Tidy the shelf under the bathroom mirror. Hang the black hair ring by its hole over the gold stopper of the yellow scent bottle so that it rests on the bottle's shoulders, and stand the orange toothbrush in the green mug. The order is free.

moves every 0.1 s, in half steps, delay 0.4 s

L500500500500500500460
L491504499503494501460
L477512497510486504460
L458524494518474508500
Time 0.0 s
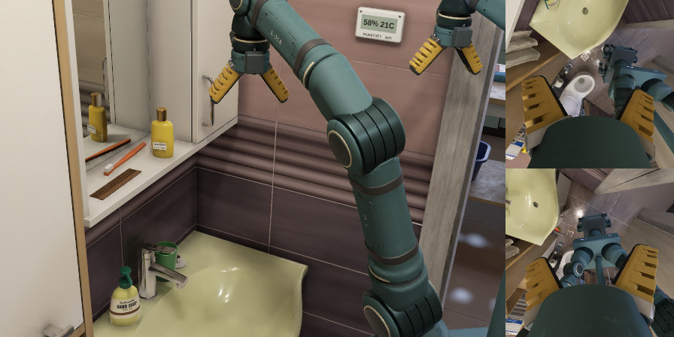C526 R603591567500600500599500516087e657586519 L502597529500600500599500516087e546587469

L442534492526462511460
L431540490532454515471
L419546488536448518500
L417546487536446519500
L415546488537446521500
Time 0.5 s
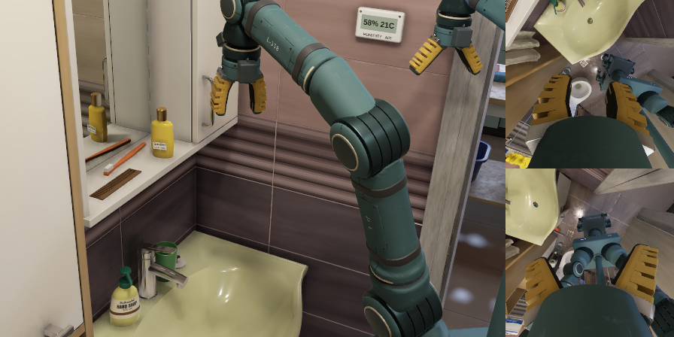C526 R603591567500600500599500516087e657586519 L496601529496599509596501529049e547587466

L415548488536446524500
L415548488535446527500
L411550490535444527500
L406550494531446528500
L403554506526454526500
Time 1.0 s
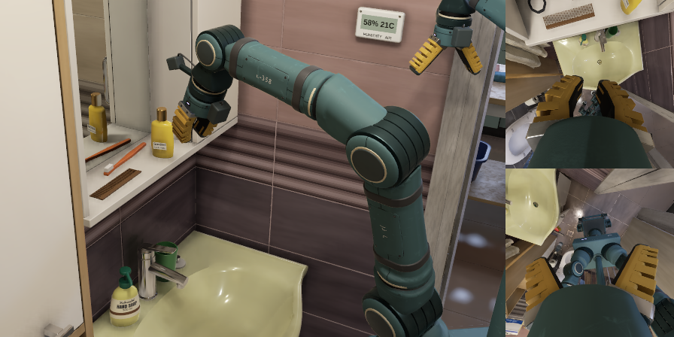C526 R603591567500600500599500516087e657586519 L474613526469590532571499571022e553587459

L398558521520462522500
L396558531514472518500
L401556537510480513500
L421544533506486510500
L447530524503492507500
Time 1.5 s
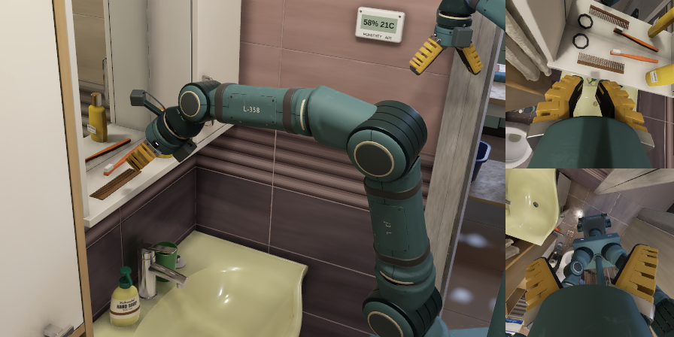C526 R603591567500600500599500516087e657586519 L449627525435569532533488594022e553586462

L471514514
hold
L498500501501500502500
L501500502
hold
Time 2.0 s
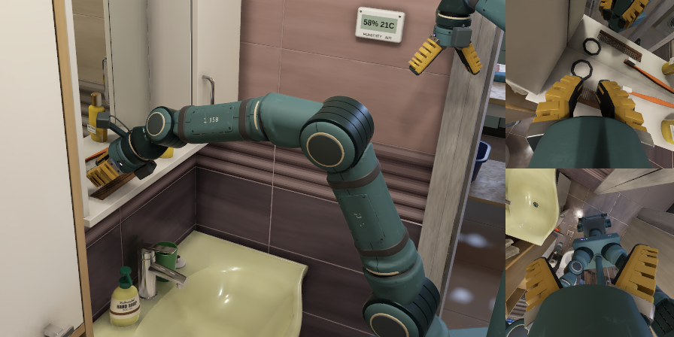C526 R603591567500600500599500516087e657586519 L428638532425561526520484597022e537590477

hold
L491502504
L480504509
L461512516
L444518526
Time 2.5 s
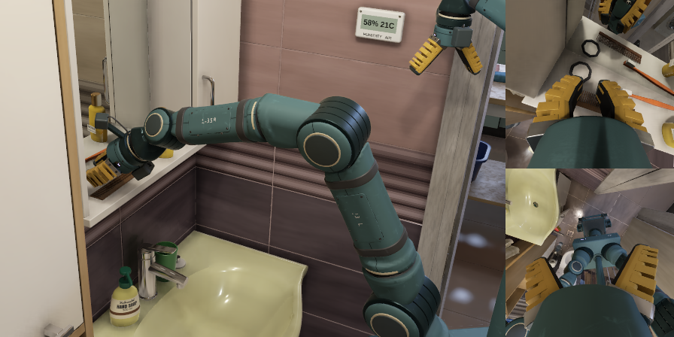C526 R603591567500600500599500516087e657586519 L428639533424560526520484597022e536591478

L445526525
L462532518
L482528499
L496520480
L506510467
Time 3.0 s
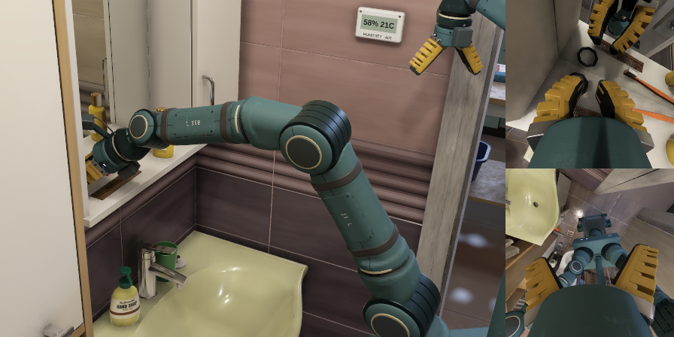C526 R603591567500600500599500516087e657586519 L418641537425560526520484597022e529594483

L515504459
L526504459
L538504467
L546504474
L551504481
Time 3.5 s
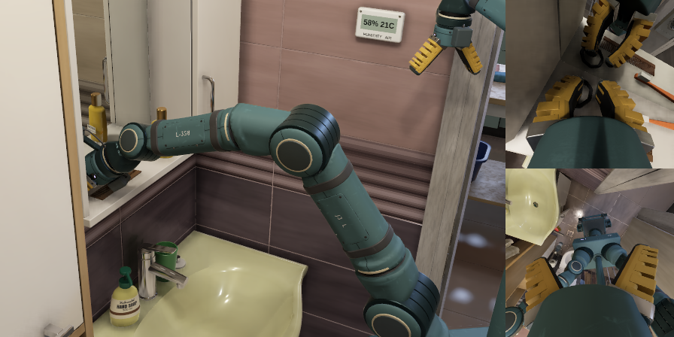C526 R603591567500600500599500516087e657586519 L416647534424560526521484596021e525597485

L551504483
L551504483
L545504483
L538504486
L523496493499500498500
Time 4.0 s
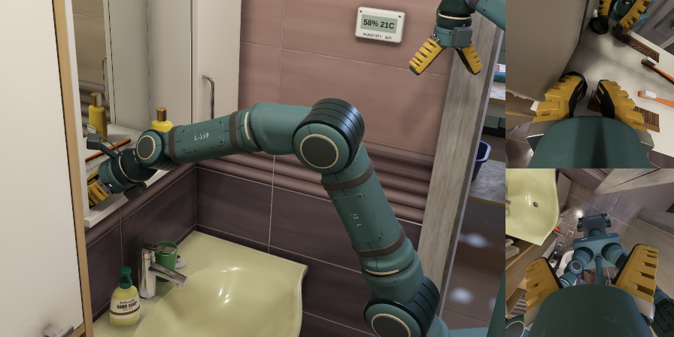C526 R603591567500600500599500516087e657586519 L426647527424560526521484596022e534592478

L510482498497502499500
L507478497484510504500
L513486490464524513500
L517494484450532516500
L519498483447534518500
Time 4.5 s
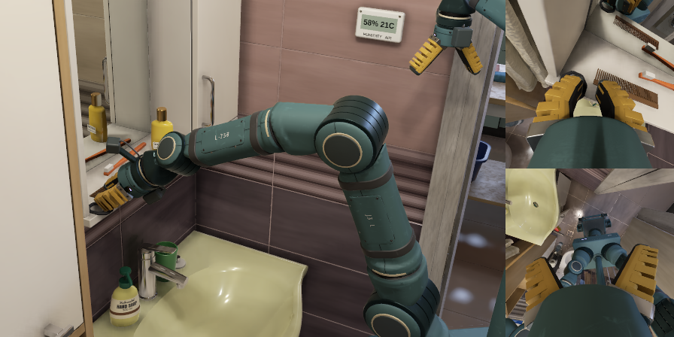C526 R603591567500600500599500516087e657586519 L435646523424560526521484597022e542588473

L519498483448534520500
L519500483446534521500
L517502484445536519500
L514506486447534518500
L509512490447534518500
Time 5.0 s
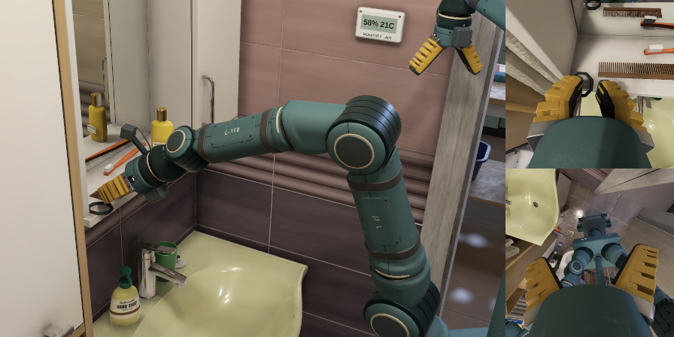C526 R603591567500600500599500516087e657586519 L439643520423559522543524587022e546587470

L504516494447534518500
L501522497447534518500
L497526499448534520500
L490526502449534519500
L483526505453530517500
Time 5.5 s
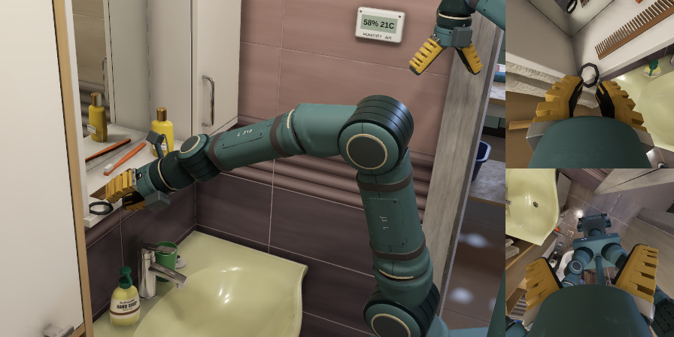C526 R603591567500600500599500516087e657586519 L442645516419555519557568546022e550586468

L476520506468522511500
L474508506485510506500
L480500504
hold
hold
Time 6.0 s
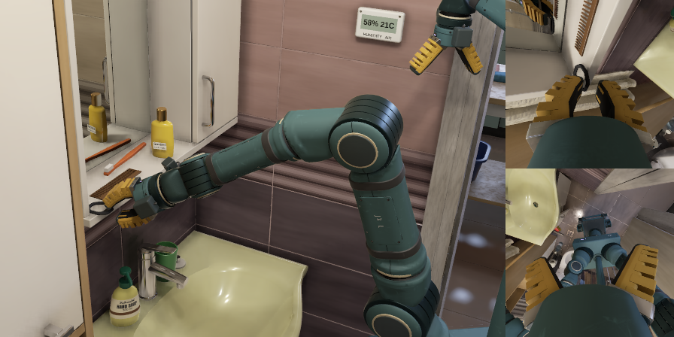C526 R603591567500600500599500516087e657586519 L440651517416550520550586493022e547587470

L500500500500500500478
hold
hold
hold
hold
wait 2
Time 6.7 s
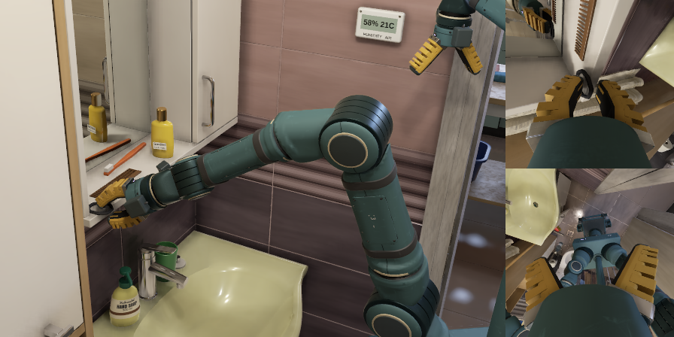C526 R603591567500600500599500516087e657586519 L436652517416550520548587489022e543588472

L500492500
L500476500
L505456511
L510440528499502498500
L516436548498504496500
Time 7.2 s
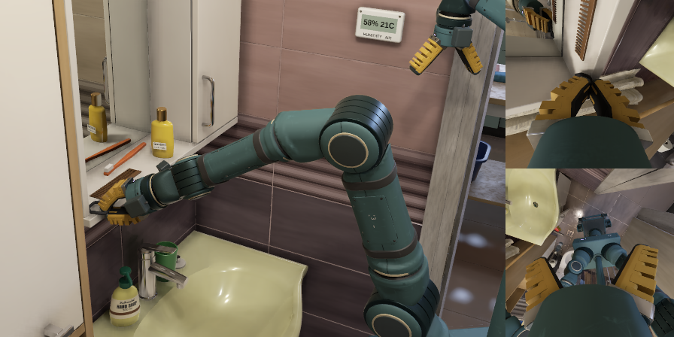C526 R603591567500600500599500516087e657586519 L436652517416550520548587489000e543588472

L525436576498506496500
L532440597498506494500
L535440605498506494500
L535442605500508494500
L534440603500508494500
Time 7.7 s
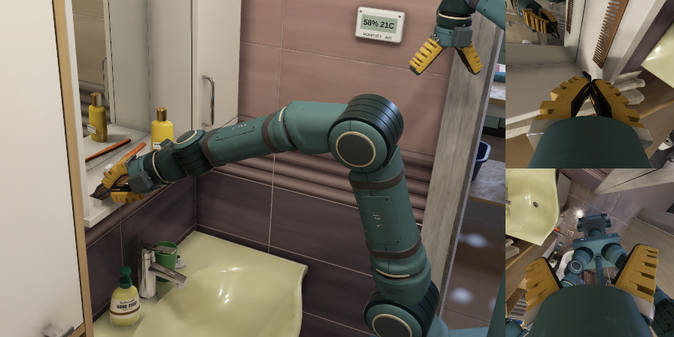C526 R603591567500600500599500516087e657586519 L438640523416551521549586488000e547587471

L533442605498506494500
L534446603498506496500
L535454600498506496500
L539464594
L538480581501502497500
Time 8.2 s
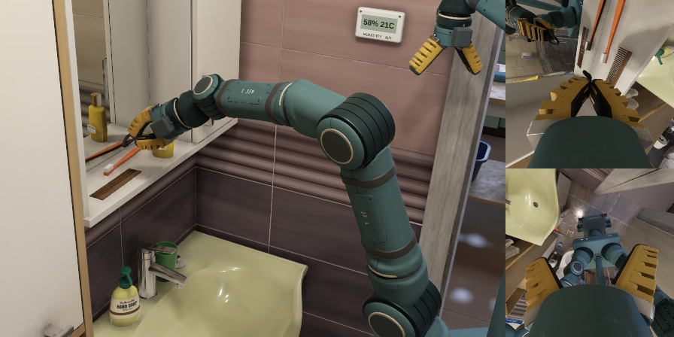C526 R603591567500600500599500516087e657586519 L448623550421556525553583483000e543588475

L532490560502502499500
L519498535
L509500516
L502500504
hold
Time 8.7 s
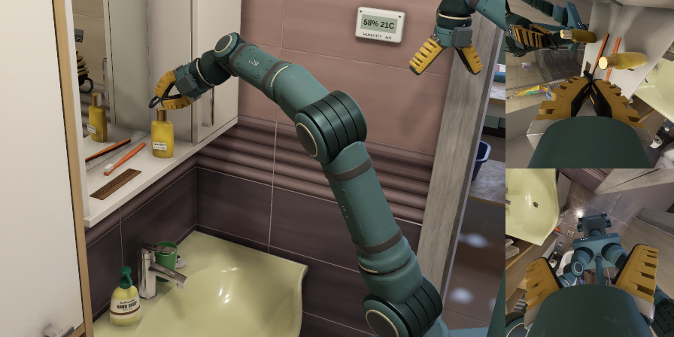C526 R603591567500600500599500516087e657586518 L458613576424559528556581480000e535592488

hold
L500500500
hold
L496502502
L487508505
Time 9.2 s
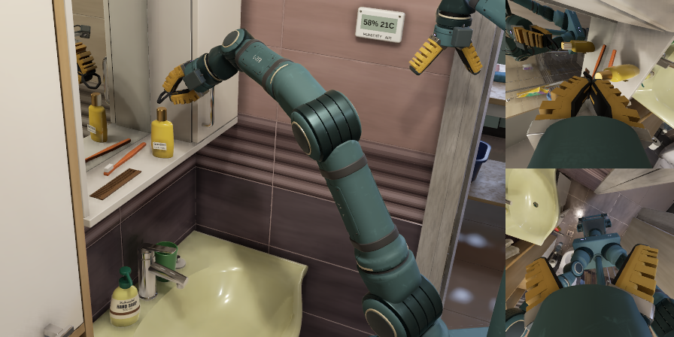C526 R603591567500600500599500516087e657586519 L460612581424559528555581480000e534593491

L478514509
L478520509
L485522506e486508504
L498522501501500502500
L505522496502500504500
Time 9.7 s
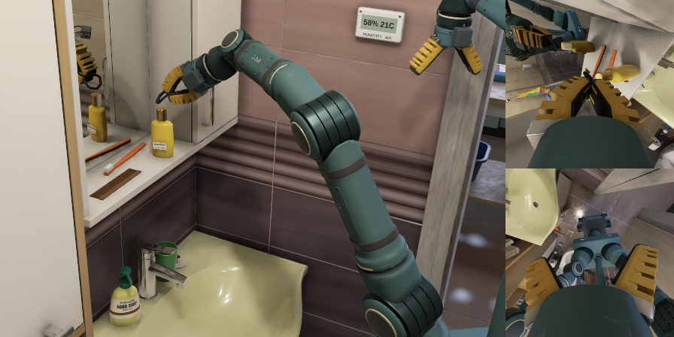C526 R603591567500600500599500516087e657586519 L459613581424559528555581480000e533593492

L507520497502500506500
L507518497502500510500
L507518497505500517500
L507516497509500527500
L509516496513500536500
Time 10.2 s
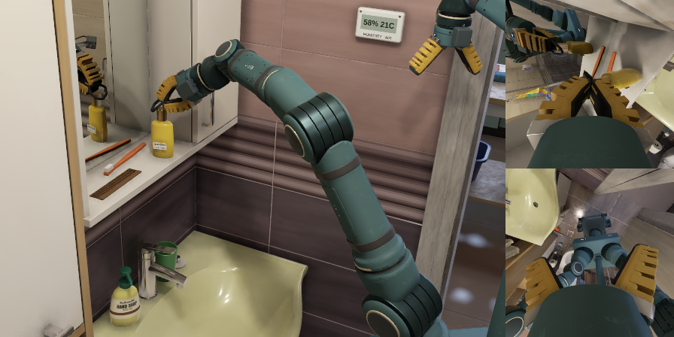C526 R603591567500600500599500516087e657586519 L457619582423558528554582480000e531594493

L510514498513500536500
L508516499511500526500
L504514498506500515500
hold
L500502500501500502500
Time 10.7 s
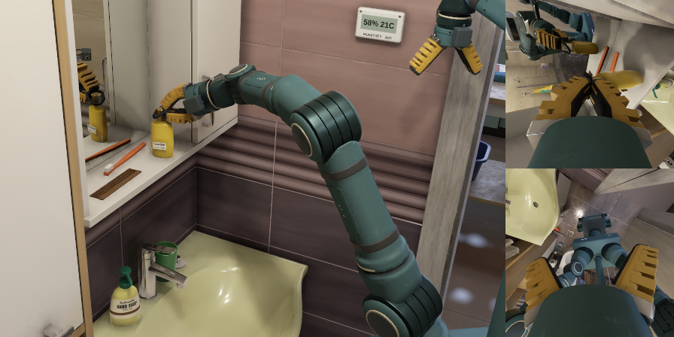C526 R603591567500600500599500516087e657586519 L459623581414539531537592486000e534592489

hold
L500500500
L500500500500500500510
L500498500500500500503
L502498499
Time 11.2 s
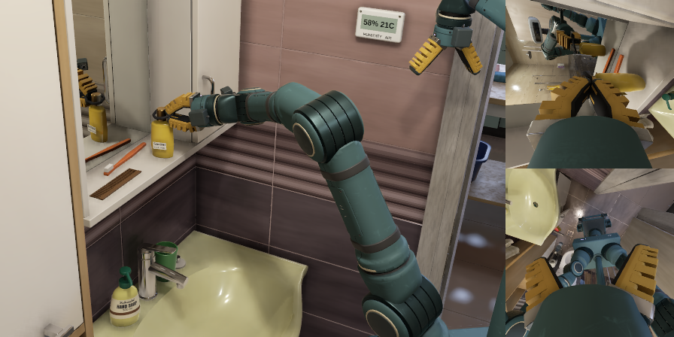C526 R603591567500600500599500516087e657586519 L460626581409526533524597491000e534592489

L507496497
L517496493
L527496491
L540492486
L555490477
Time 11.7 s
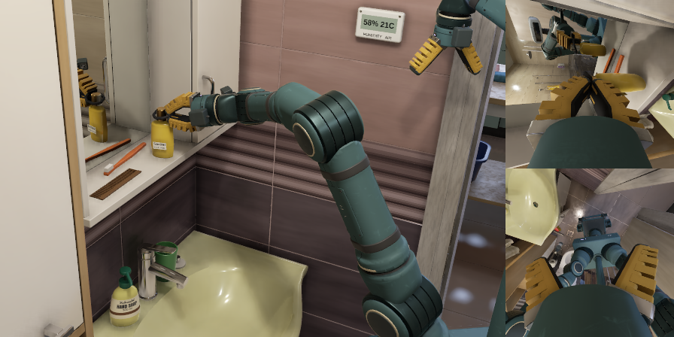C526 R603591567500600500599500516087e657586519 L460625581409526533524597491009e535592489

L558490473
L545494479
L530498488
L514500496
hold
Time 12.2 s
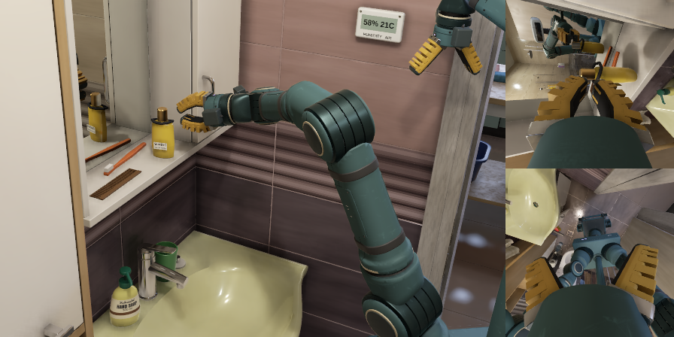C526 R603591567500600500599500516087e657586519 L469624577409526534524597491010e539589483

hold
L494502492510496494530
L488504481520490485500
L482504468529484477500
L479506461538480471500
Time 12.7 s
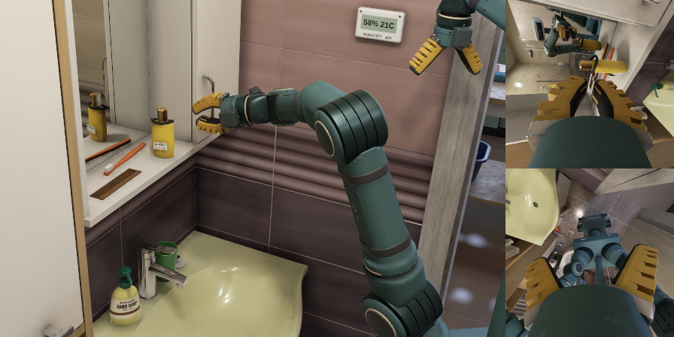C526 R603591567500600500599500516087e657586519 L476623574409526533524597491010e542588479

L475508456543478469500
L474508454547474467500
L474508453549472467500
L474508454547472467500
L474508454546472465500
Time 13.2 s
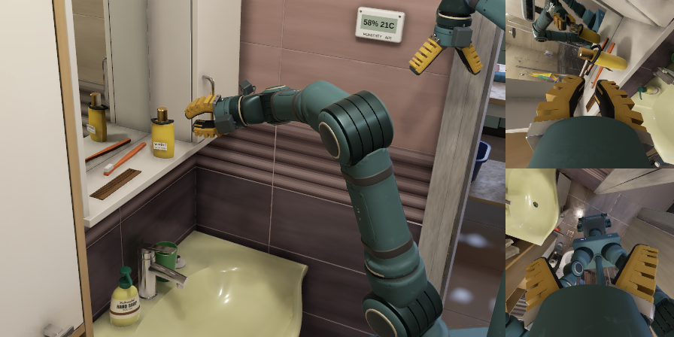C526 R603591567500600500599500516087e657586519 L473624568411533530539591514028e544587476

L474508454544472466500
L474508454543470469500
L473508455543468469500
L460518467541468468500
L442528481538468471500
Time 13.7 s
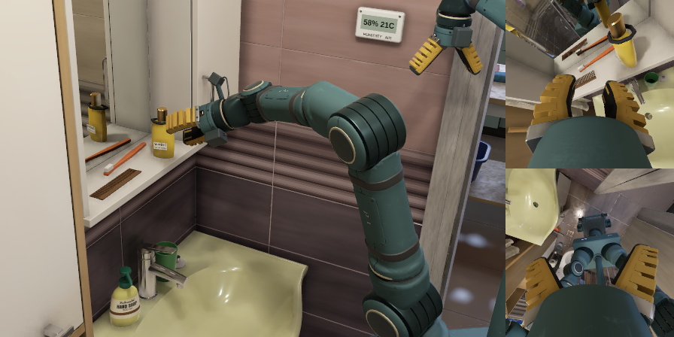C526 R603591567500600500599500516087e657586519 L466626556416548526553560560042e547586471

L427538502531472476500
L424540516523478482500
L444530521513488490500
L465520515507494495500
L485508506504498498500
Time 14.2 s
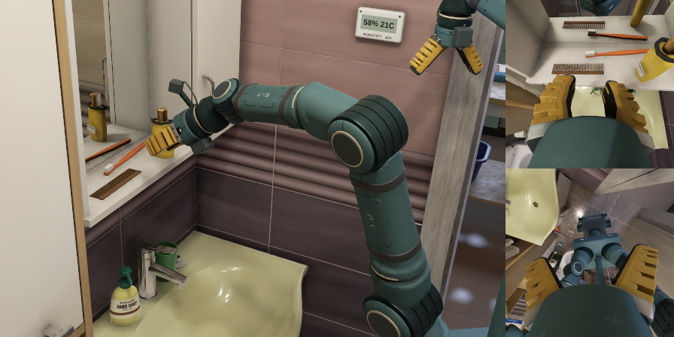C526 R603591567500600500599500516087e657586519 L456630546425561524541515590042e546587471

hold
L500500500
hold
L498500501
L488504507
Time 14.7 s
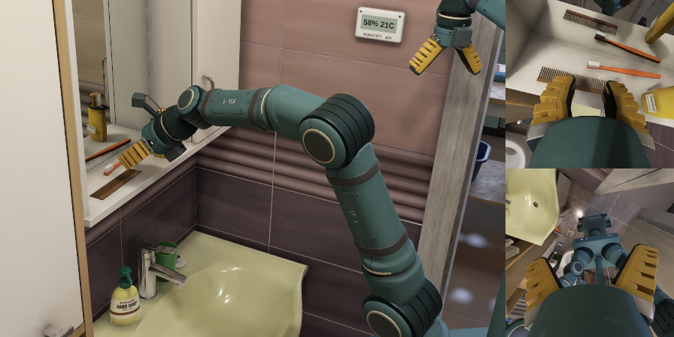C526 R603591567500600500599500516087e657586519 L443637550428566524531500595042e537590480

L475510513
L455520521
L442524527
L444530526
L455530521
L470526512
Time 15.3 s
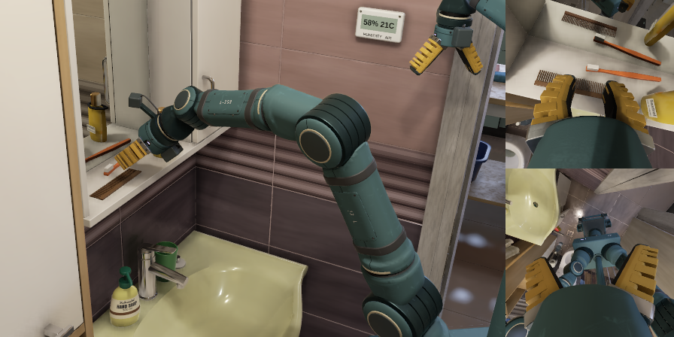C526 R603591567500600500599500516087e657586519 L440638551428566524531500595042e535591482

L483520507
L493512503
hold
hold
hold
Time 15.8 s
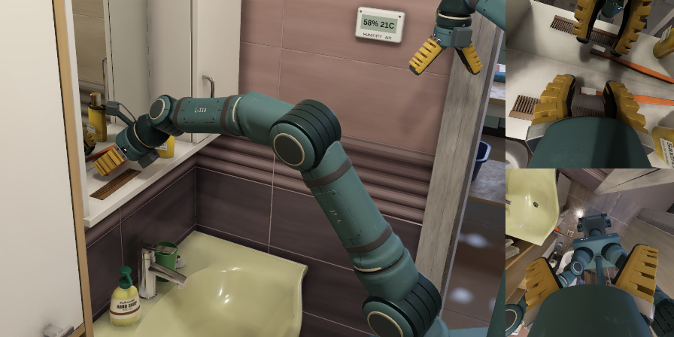C526 R603591567500600500599500516087e657586519 L427645557429566524531500595042e525598491

L498506501497498499475
hold
hold
L500506500500500500500
L499506498
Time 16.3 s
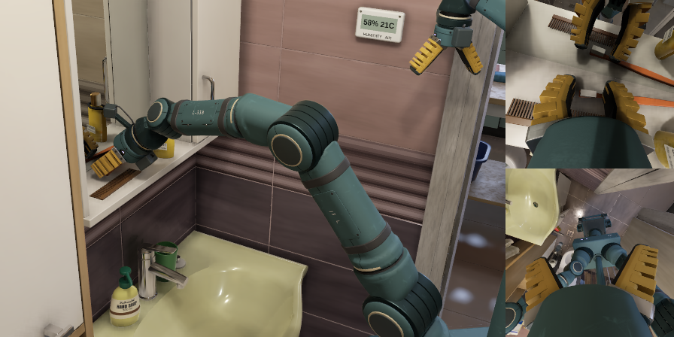C526 R603591567500600500599500516087e657586519 L427646558428565524532499595041e525598492

hold
hold
L498506501497500499496
L499498498
L500482494
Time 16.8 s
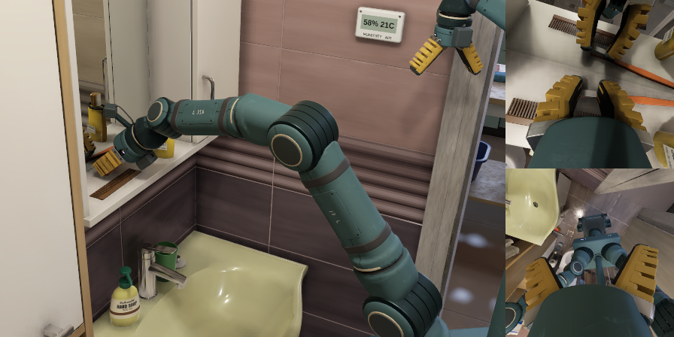C526 R603591567500600500599500516087e657586519 L427646558428565524531499595023e525598492

L494472470
L485472433
L496482406
L521488396
L558492411
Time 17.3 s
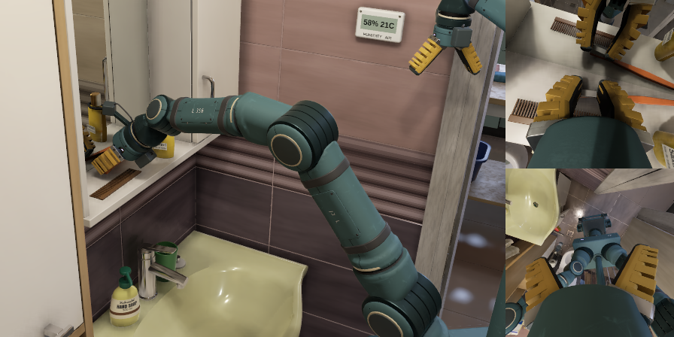C526 R603591567500600500599500516087e657586519 L426644557429566523531500595023e525598492

L592494431
L613498453496502502500
L617504475490508502500e589474450
L609516511480518504500
L592528559466528508500
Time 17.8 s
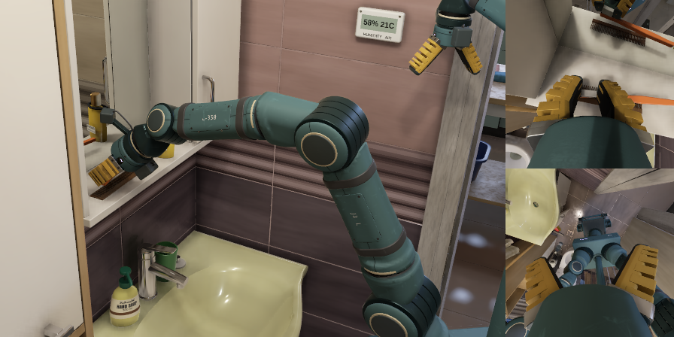C526 R603591567500600500599500516087e657586519 L433640533428565523531500595023e535591479

L574536593459536511500
L564540606458538513500
L561540609457540516500
L558538608457538516500
L554542608458534518500
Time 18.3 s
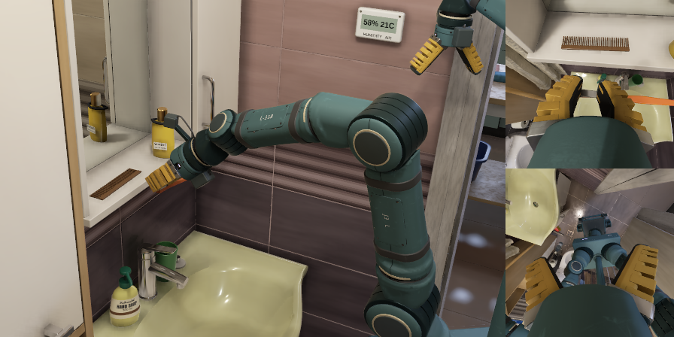C526 R604591567500600500599500516087e657586519 L461643536428566523545519587023e554585468

L547548608458532524500
L538554606460528530500
L532560608460524539500
L519568603464518548500
L505574595471512555500
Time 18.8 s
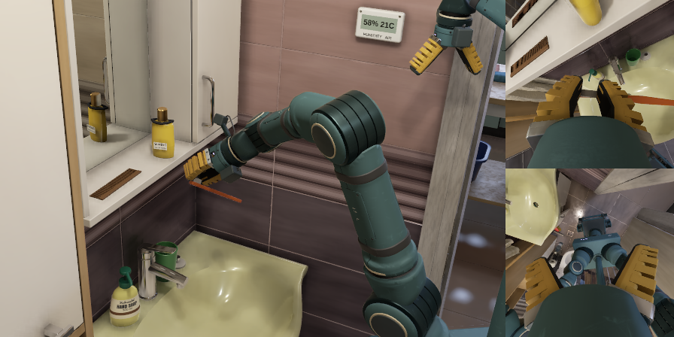C526 R603591567500600500599500516087e657586519 L477655565426564521564557552023e541589480

L481574584478508557500
L456568575481504553500
L430558566484502544500
L412546559485502530500
L403534549486502519500
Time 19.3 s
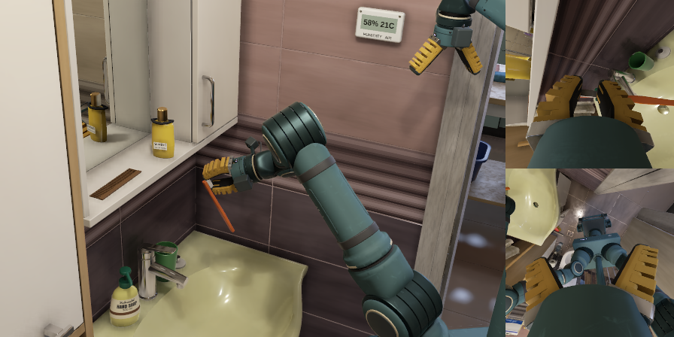C526 R603591567500600500599500516087e657586519 L482673592408536518539590518023e523605510

L399528544486500512500e478572535
L414520534489500509500
L438514522493500505500
L463504509496500502500
L481500501
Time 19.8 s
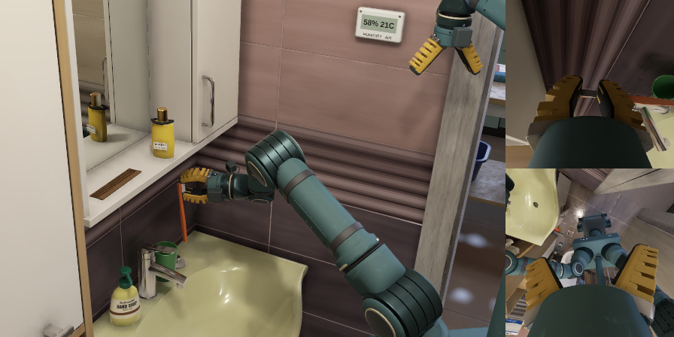C526 R603591567500600500599500516087e657586519 L462686609402508516509600503023e517629533

hold
hold
L497498499500500500500
L499498498
L499502498
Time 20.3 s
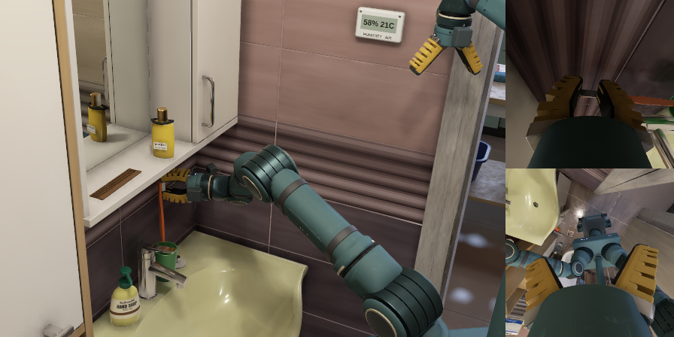C526 R603591567500600500599500516087e657586519 L450688614401506516506600498023e514639537

L500514500
L500528500
L502546499
L504560498
L504570498
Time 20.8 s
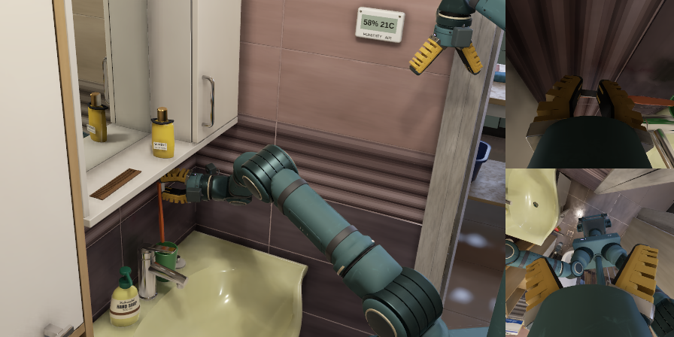C526 R603591567500600500599500516087e657586519 L450689614401506516506600498023e514639537

L504570498e494550516
L504564498e493546509
L504556498
L501540497
L502526499
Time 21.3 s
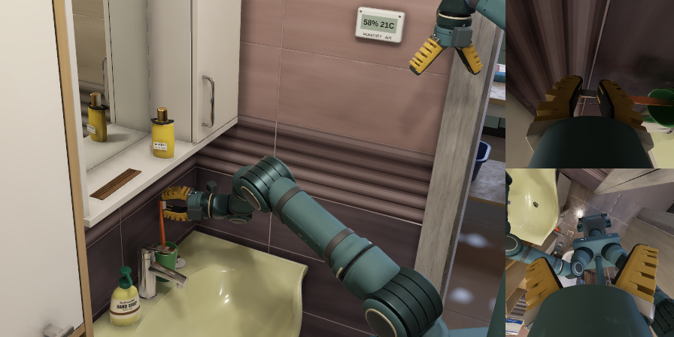C526 R603591567500600500599500516087e657586519 L451703613401506516506600498023e514647541

L500512500
hold
hold
L500500500500500500520
hold
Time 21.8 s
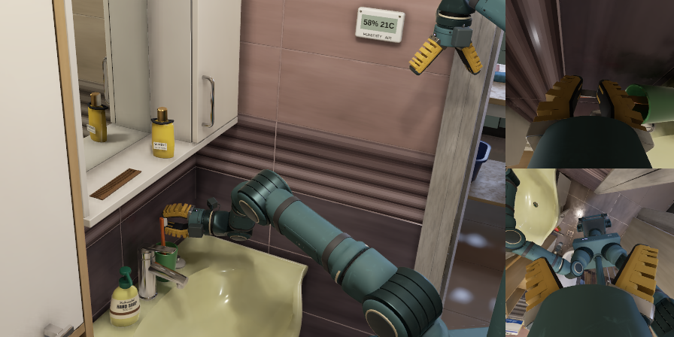C526 R603591567500600500599500516087e657586519 L451715613401506516506600498023e513656543

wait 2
L502500499
L513500495
L530500488
L555500477
L574500469
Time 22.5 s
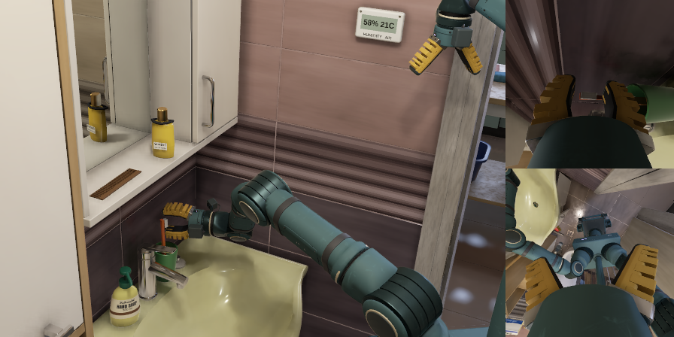C526 R603591567500600500599500516087e657586519 L451715613401506516506600498042e513657543

L586498466
L584498467e508474499
L563500476
L539500484
L520502491
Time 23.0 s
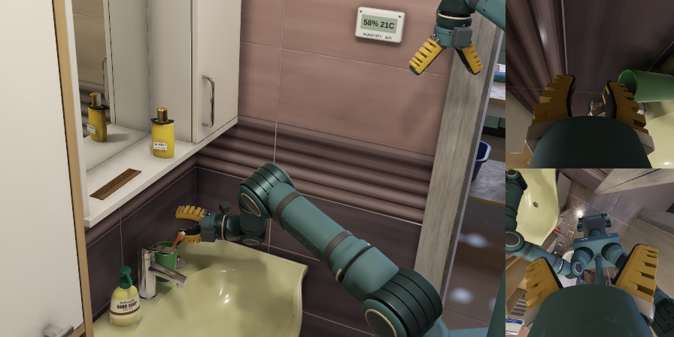C526 R603591567500600500599500516087e657586519 L462715609401506516506600498042e514651543

hold
hold
hold
hold
hold
